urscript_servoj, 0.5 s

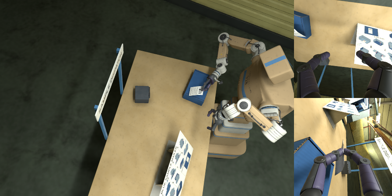R joints 59 44 -98 130 21 -31 72, 397 -14 968, 59 79 -18, 37 -7 93, 0, tips 0 -5 145, 0 6 146. L joints 156 36 -129 95 -76 41 52, 421 313 1152, 26 -9 -96, 3 100 -8, 64, tips 0 40 141, 0 -40 141. Torso joints 458. Base. Camera 842 880 2525, -2 -45 -89, -100 -7 6
servoj([1.0356, 0.7642, -1.7156, 2.2607, 0.3630, -0.5351, 1.2503]) # right
rq_move(255) # right
set_thumb([0.000, -0.005, 0.145]) # right
set_index([0.000, 0.006, 0.146]) # right
servoj([2.7282, 0.6224, -2.2460, 1.6638, -1.3304, 0.7084, 0.8996]) # left
rq_move(126) # left
set_thumb([0.000, 0.040, 0.141]) # left
set_index([0.000, -0.040, 0.141]) # left
set_torso([0.458])
set_base([0.000, 0.000, 0.0000])

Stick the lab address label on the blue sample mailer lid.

servoj([1.0387, 0.7609, -1.7150, 2.2536, 0.3589, -0.5328, 1.2575]) # right
set_thumb([0.000, 0.020, 0.129]) # right
set_index([0.000, -0.031, 0.118]) # right
servoj([2.7224, 0.6198, -2.2497, 1.6553, -1.3279, 0.7082, 0.8948]) # left
rq_move(125) # left
set_thumb([0.000, 0.041, 0.141]) # left
set_index([0.000, -0.040, 0.142]) # left
set_base([-0.028, -0.021, -0.1766])
